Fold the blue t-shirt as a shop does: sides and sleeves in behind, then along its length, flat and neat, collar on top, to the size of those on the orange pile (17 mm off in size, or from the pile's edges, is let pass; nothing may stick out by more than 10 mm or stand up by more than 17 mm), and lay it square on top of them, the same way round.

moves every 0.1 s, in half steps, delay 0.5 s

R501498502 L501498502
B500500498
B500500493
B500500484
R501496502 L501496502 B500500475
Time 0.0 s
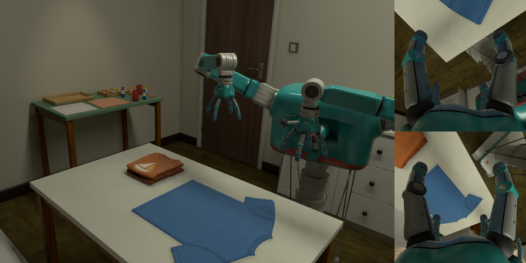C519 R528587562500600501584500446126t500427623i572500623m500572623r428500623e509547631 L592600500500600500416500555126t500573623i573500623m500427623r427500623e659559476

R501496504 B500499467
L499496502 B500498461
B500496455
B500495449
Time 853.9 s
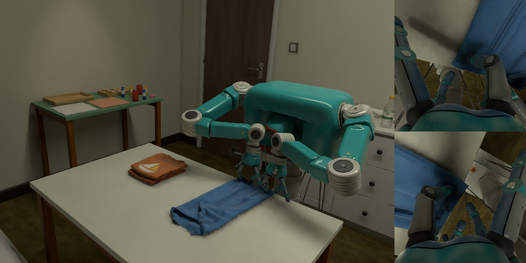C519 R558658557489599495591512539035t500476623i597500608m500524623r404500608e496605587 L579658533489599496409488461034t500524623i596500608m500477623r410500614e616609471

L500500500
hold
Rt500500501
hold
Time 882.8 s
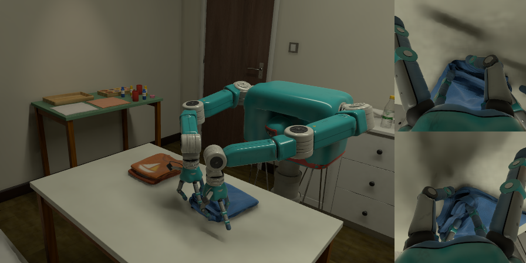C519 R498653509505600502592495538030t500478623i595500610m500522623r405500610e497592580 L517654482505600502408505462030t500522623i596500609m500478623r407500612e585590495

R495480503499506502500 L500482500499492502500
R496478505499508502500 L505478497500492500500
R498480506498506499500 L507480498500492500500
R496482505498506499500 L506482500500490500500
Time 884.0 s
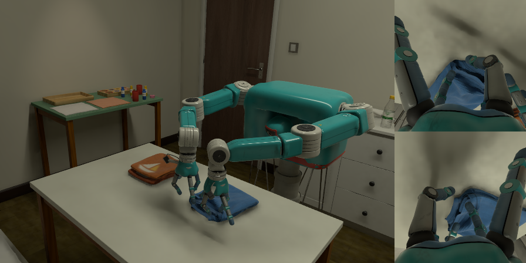C519 R493646508500600499596501530029t500479623i595500610m500522623r405500610e496588581 L517647479500600500414500450030t500521623i596500609m500479623r408500612e589586489

R500488515500512500500 L523486498500474500500
R500488515500512500500 L521486498500476500500
R502488515500514500500e490492514 L519488499500476500500
R503490513500514500500e492490508 L514490502500474500500
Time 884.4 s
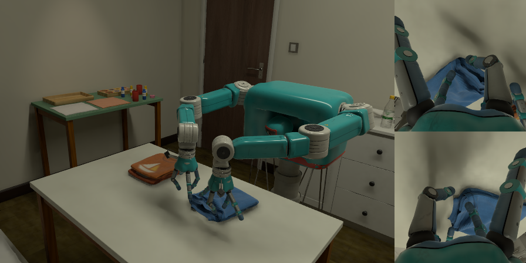C519 R493643510499600500598501519029t500479623i595500610m500522623r405500610e493587584 L521644478500600500425500434030t500521623i596500609m500479623r408500612e593584483

R502492509500514500500 L510492503500474500500
R503494505499516498500 L506492502502472501500
R505492505499516498500 L503492503502468501500
R505492505499516498500 L503494503502466499500
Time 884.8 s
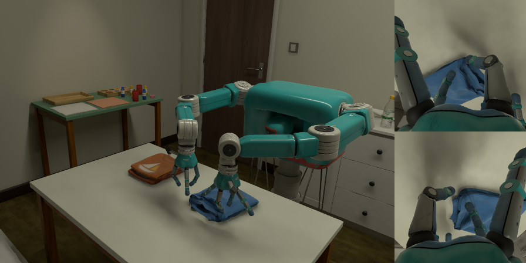C519 R492641514500600500600500509029t500479623i595500610m500522623r405500610e491586587 L526641477500600500439500420030t500521623i596500609m500479623r408500612e598583477

R505494505499518498500 L501494502502466499500
R503496505499518498500 L501496502502466501500
R503494505501516498500 L503496503502466501500
R505494505501516498500 L503496503502466501500
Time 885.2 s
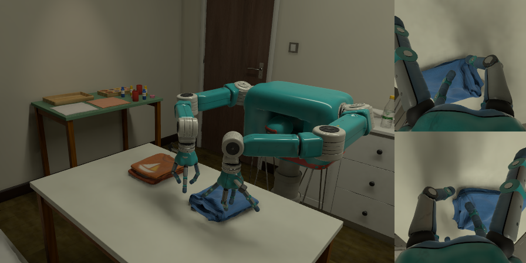C519 R492640515500600500600500498029t500479623i595500610m500522623r405500610e490585589 L528640477500600500457500410030t500521623i596500609m500479623r408500612e600582475

R505496504499518498500 L501494502502466501500
R503496503499518498500 L501496502502466501500
R504496501499516498500 L501496502502466501500
R506496502499518498500 L501496502502466501500
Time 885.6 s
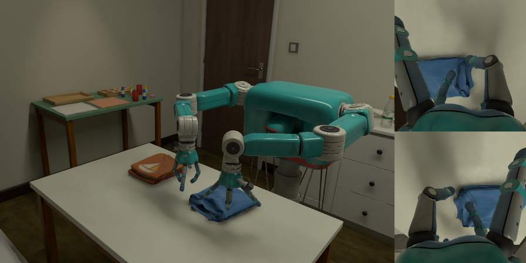C519 R493639516502600499599498485029t500479623i595500610m500522623r405500610e489585590 L528639478500600502482502402030t500521623i596500609m500479623r408500612e601582475

R506496502501516498500 L499496502502470499500
R504496501500510500500 L499498502502482499500
R502496501 L501498502500494500500
L502496501
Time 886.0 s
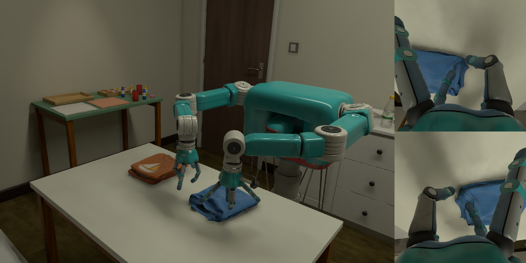C519 R494639517504600498596496472029t500479623i595500610m500522623r405500610e488586591 L528639478499600504508504400030t500521623i596500609m500479623r408500612e601582474

hold
Rt500495500m500504500 Lt500505500m500496500
R502500499t500492500m500508500 L499500504t500508500m500492500
R505502497499498498500m500507500 L499502504
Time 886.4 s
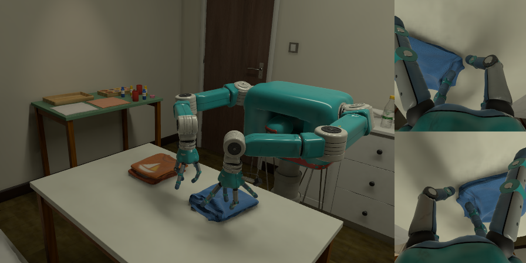C519 R495639517505600498592495461029t500479623i595500610m500522623r405500610e488586591 L528639478499600505529505404030t500521623i596500609m500479623r408500612e601583474

R507506496 L498506506502502501500
R510508494 L496510507
R512510495499500498500 L495512509503502503500
R512512495499500496500 L495514509503502503500
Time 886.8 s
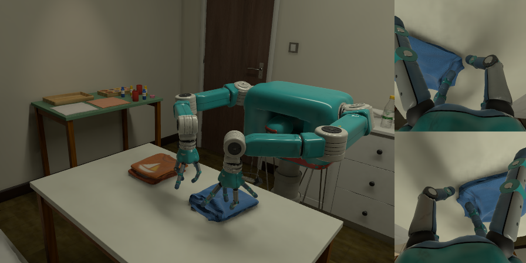C519 R494638517504600498592495461031t500478623i595500610m500522623r405500610e488586591 L528639478499600505530505405031t500522623i596500609m500478623r408500612e601582474

R512516495499498496500 L495516509504502501500
R510518494499498496500 L495518509504502501500
R507518496499498496500 L498518506504502501500
R507516498497498497500 L499518504504504501500
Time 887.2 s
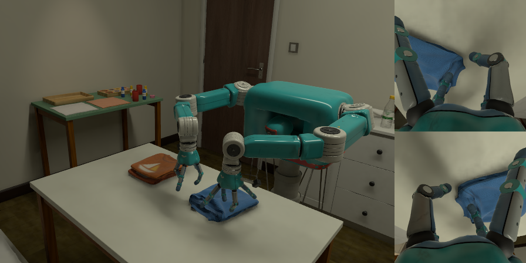C519 R496640516506600497592494462044t500471623i595500610m500529623r405500610e489587590 L527641479499600506529506404045t500529623i596500609m500471623r408500612e601584475

R504518499 L499518504
R499518502 L499518502
R500518500 L502518501
R502518501 L502518501
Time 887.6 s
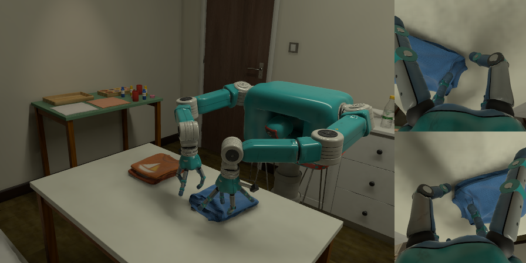C519 R498644514509600497592490463045t500471623i595500610m500529623r405500610e490590589 L526645481497600509527509404045t500529623i596500609m500471623r408500612e600586476

R504520501 L502518501
R501518502 L502516501
R501514502 L502514501
R500510500500500500500 L501510502
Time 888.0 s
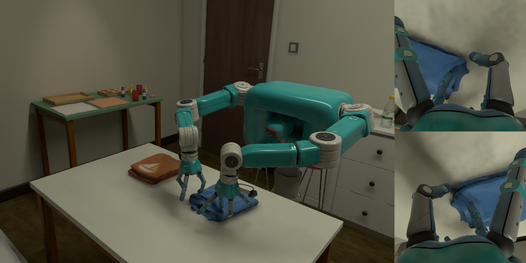C519 R499649514511599496592488464045t500471623i595500610m500529623r405500610e490593589 L525650482497599511525511404045t500529623i596500609m500471623r408500612e599589477

R500508500 L501506502
R501506502 L499504502
R501502502
hold
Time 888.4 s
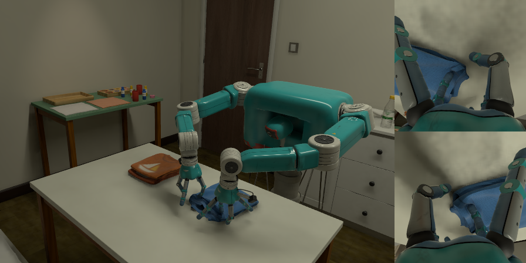C519 R499654514511599496592488463045t500471623i595500610m500529623r405500610e491595589 L525654481497599511525511404045t500529623i596500609m500471623r408500612e599592477

L502498501
hold
Rm500501501
R502500501 L502500501
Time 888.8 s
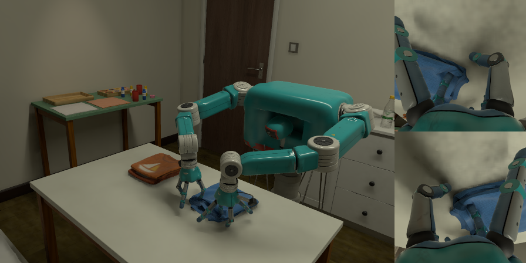C519 R499656514511599496592488463044t500471623i595500610m500529623r405500610e491597589 L525656481497599511525511404045t500529623i596500609m500471623r408500612e599593478

R502502501 L502502501
R502504501 L501504502
R502504501 L501504502
Rm500502500
L502502501
R501504502 L500504500
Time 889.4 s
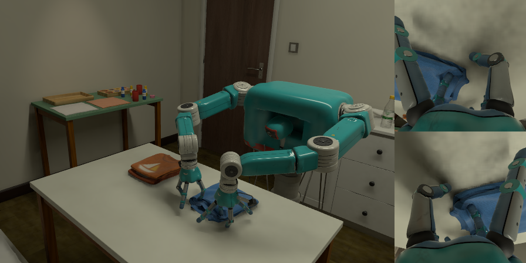C519 R499656514511599496592488463045t500471623i595500610m500529623r405500610e491597589 L525657481497599511525511404045t500529623i596500609m500471623r408500612e599593478

hold
Rm500503501
R502504501m500503502 L502504501
hold
Lt500500501
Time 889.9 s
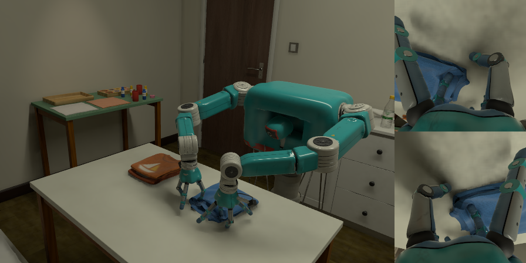C519 R499657514511599495592488463044t500471623i595500610m500528623r405500610e492597589 L525658482497599511525511404045t500529623i596500609m500471623r408500612e599593478

Lm500499501
Rm500504502
Rt500504500m500498501 Lt500496500m500503501
R502504501501500498500t500505500m500496501 L501504502500498500500t500495500m500504501
R504504501499500496500t500505500 L501506504t500494500
R504504501499500496500t500505500m500496500 L501506504502498499500t500495500m500505500
R504504501t500505500m500496500 L500506506504500499500t500495500m500505500
R506504500499500498500t500505500m500496500 L500506506504500501500t500495500m500504500
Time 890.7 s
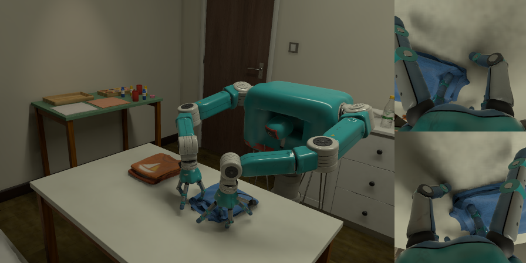C519 R499657514511599495592488463044t500471623i595500610m500528623r405500610e492598589 L525658482497599511525511404044t500529623i596500609m500471623r408500612e599593478

R506504500499500496500t500505500 L501504504t500495500m500504501
R506504500500500494500t500505500m500497501 L501504504504500501500t500495500m500503501
R506504500498500493500t500505500m500497501 L500504506506500502500t500495500m500503501
R506504500498500493500t500505500m500497501 L501504504506500500500t500495500m500503501
